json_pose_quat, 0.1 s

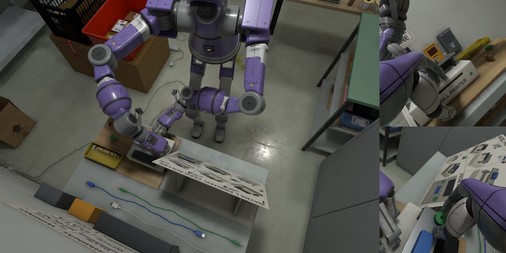R 550 -112 109, -1 -1 -100, 19 98 -1, 19, tips 15 23 124, 15 71 126, 7 44 73, -10 40 66. L 447 -152 52, 46 -26 -85, -73 43 -53, 60, tips 15 -10 124, 24 -85 125, 6 -84 126, -10 -40 66. Base. Camera 887 151 1086, -43 -15 -89, -22 97 -6
{"right": {"position": [0.550, -0.112, 0.109], "rotation": [0.003, -0.093, -0.996, 0.003], "gripper": 0.019, "thumb": [0.015, 0.023, 0.124], "index": [0.015, 0.071, 0.126], "middle": [0.007, 0.044, 0.073], "ring": [-0.010, 0.040, 0.066]}, "left": {"position": [0.447, -0.152, 0.052], "rotation": [0.138, -0.477, 0.835, -0.237], "gripper": 0.060, "thumb": [0.015, -0.010, 0.124], "index": [0.024, -0.085, 0.125], "middle": [0.006, -0.084, 0.126], "ring": [-0.010, -0.040, 0.066]}, "base": [0.000, 0.000, 0.000]}

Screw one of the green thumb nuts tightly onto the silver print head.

{"right": {"position": [0.550, -0.111, 0.109], "rotation": [0.002, 0.117, -0.993, 0.004], "index": [0.015, 0.070, 0.126], "middle": [0.006, 0.044, 0.074], "ring": [-0.010, 0.040, 0.065]}, "left": {"position": [0.447, -0.152, 0.051], "rotation": [0.136, -0.477, 0.836, -0.236], "gripper": 0.059}}
